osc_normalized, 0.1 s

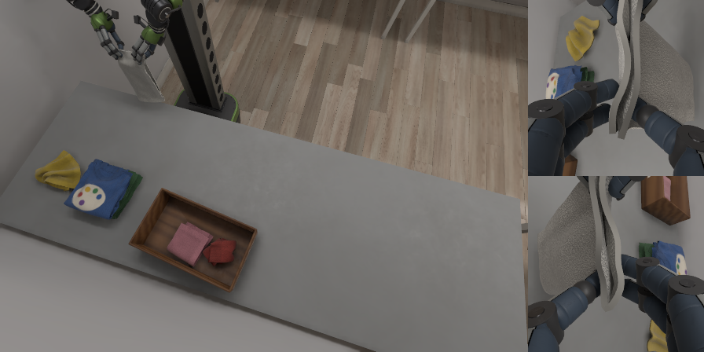R 293 -46 1070, 59 53 -61, 72 0 70, 3, tips 0 -13 147, 12 8 148, -12 8 148. L 294 48 1071, 59 -53 -61, -71 0 -70, 3, tips 0 13 147, 12 -6 147, -12 -8 147. Base. Camera 894 734 1835, -33 -9 -94, -28 96 1

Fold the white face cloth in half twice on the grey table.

[-0.057, -0.001, -0.008, -0.001, 0.014, -0.001, 1.00, 0.000, 0.000, 0.000, 0.000, 0.000, 0.000, 0.000, 0.000, 0.000, -0.055, -0.001, -0.007, 0.002, 0.010, 0.000, 1.00, 0.000, 0.000, 0.000, 0.000, 0.000, 0.000, 0.000, 0.000, 0.000, 0.000, 0.000, 0.000]
